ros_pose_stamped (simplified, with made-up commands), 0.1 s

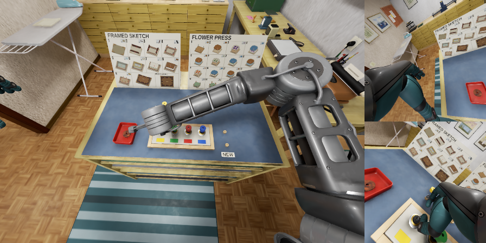R 528 -53 945, 0 0 -100, 97 -26 0, 10, tips 18 29 107, 18 65 108, 7 43 73, -10 40 65. L 560 272 1213, 0 0 -100, -100 0 0, 96, tips 15 12 123, 21 -106 124, 4 -106 125, -13 -107 122. Base. Head -24 58. Camera 223 -28 1430, 49 -22 -85, -41 -91 0
right_pose: {position: {x: 0.5278, y: -0.0528, z: 0.9450}, orientation: {x: -0.793, y: -0.609, z: 0.000, w: 0.000}}
right_gripper: {position: 0.0103}
right_thumb: {thumb_x: 0.0179, thumb_y: 0.0286, thumb_z: 0.1067}
right_index: {index_x: 0.0176, index_y: 0.0646, index_z: 0.1077}
right_middle: {middle_x: 0.0066, middle_y: 0.0433, middle_z: 0.0735}
right_ring: {ring_x: -0.0097, ring_y: 0.0405, ring_z: 0.0651}
left_pose: {position: {x: 0.5604, y: 0.2719, z: 1.2127}, orientation: {x: 0.707, y: -0.707, z: 0.000, w: 0.001}}
left_gripper: {position: 0.0960}
left_thumb: {thumb_x: 0.0151, thumb_y: 0.0120, thumb_z: 0.1231}
left_index: {index_x: 0.0211, index_y: -0.1057, index_z: 0.1242}
left_middle: {middle_x: 0.0040, middle_y: -0.1062, middle_z: 0.1253}
left_ring: {ring_x: -0.0125, ring_y: -0.1069, ring_z: 0.1215}
base: {forward: 0.0000, left: 0.0000, turn_left: 0.000}
head: {pan: -0.421, tilt: 1.010}

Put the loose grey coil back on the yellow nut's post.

right_pose: {position: {x: 0.5552, y: -0.0651, z: 0.9430}, orientation: {x: -0.793, y: -0.609, z: 0.000, w: 0.000}}
right_thumb: {thumb_x: 0.0179, thumb_y: 0.0287, thumb_z: 0.1066}
right_middle: {middle_x: 0.0066, middle_y: 0.0433, middle_z: 0.0740}
right_ring: {ring_x: -0.0097, ring_y: 0.0407, ring_z: 0.0652}
left_pose: {position: {x: 0.5604, y: 0.2719, z: 1.2126}, orientation: {x: 0.707, y: -0.707, z: 0.000, w: 0.001}}
base: {forward: -0.0001, left: 0.0000, turn_left: 0.000}
